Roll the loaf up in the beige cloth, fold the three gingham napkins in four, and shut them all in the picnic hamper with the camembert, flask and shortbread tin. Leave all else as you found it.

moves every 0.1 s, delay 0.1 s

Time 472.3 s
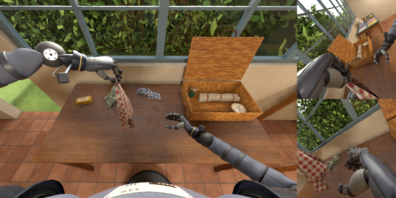C552 R529653327404527509509499600049t515515624i521579625m504579625r488580621l472582609e616611240 L468584340532594513413534465000t513460625i520450625m504451626r487453622l472451609e372547275 E500552

hold
R500500500
hold
hold
Rt500504500i500496500m500496500r500496500l500497500 L500500499500501500500
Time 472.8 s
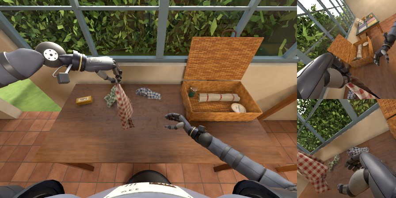C552 R529653327404526509510500600049t515515624i521579625m504579625r488580621l473582609e614612239 L468584340532594513413534465000t513460625i520450625m504451626r487453622l472451609e372547275 E500552

Ri500498500m500499500r500494500l500495500 L500499499500503500500
R499499499t500509499i500496500m500498500 L501499498500506500500
Rt500501500i500499500r500498500 L502500498500508500500
R499500499500500499500t500506499i500496500m500497500 L502500497500509500500
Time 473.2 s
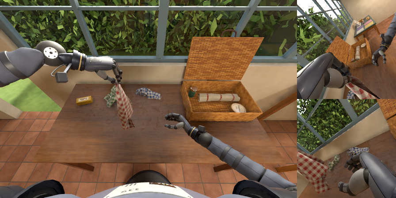C552 R529653327404526509510500600040t515521624i521576625m504577625r488575621l472578609e614612239 L468584339532594511411534471000t513460625i520450625m504451626r487453622l472451609e373547275 E500552

R499499499t500498500i500499500m500498500 L502500497500510500500
R499499499500501499500t500504500i500498500m500499500 L501500497500511500500
R500499499t500497501i500501500 L502500496500511500500
R499499499500501499500 L502499496500511500500
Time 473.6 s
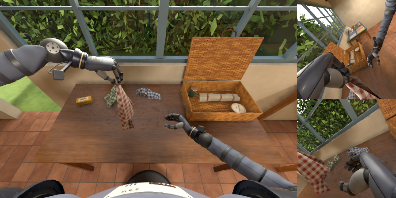C552 R528653327404527510511500599037t515522624i521573625m504575625r488575621l472577609e615612238 L469584338534594506407534485000t513460625i520450625m504451626r487453622l472451609e374549278 E500552

R499499499 L502500497500511500500
R499499499500500499500 L502500496500511500500
R499499499 L502500496500511500500
R499498499500500499500 L502500497499511500500
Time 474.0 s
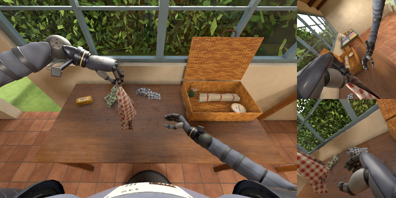C552 R528652327405528511511500599040t515520625i521574625m504575625r488575621l472577609e615612238 L470584336534594500406534501000t513460625i520450625m504451626r487453622l472451609e376551282 E500552

R499499499500501499500 L502500497499511500500e507499510
R500499499 L502500497500511500500
R499499498 L502500496500511500500
R499499498500500499500 L502500496500511500500
